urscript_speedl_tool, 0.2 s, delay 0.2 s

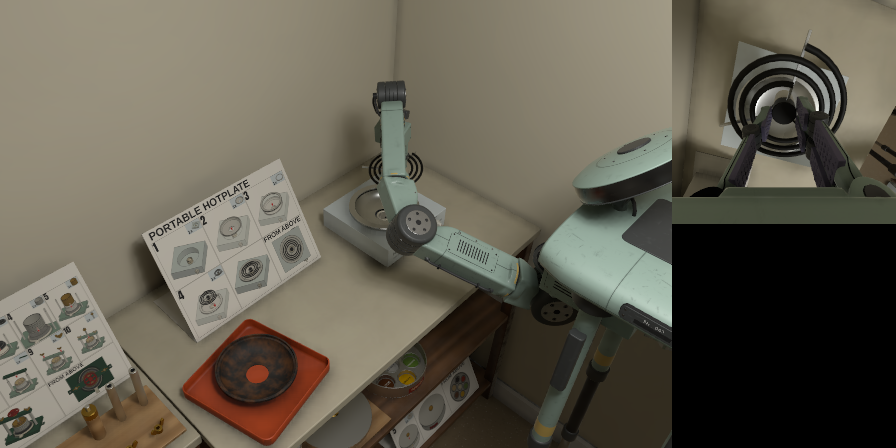R 155 1050 1444, 9 98 16, 88 -1 -48, 31. Camera 1256, 0 66 75, 100 1 0

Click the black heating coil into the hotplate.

speedl(in_tool([-0.017, -0.005, 0.037, 0.00, -0.08, -0.03]), a=5)
rq_move(255)
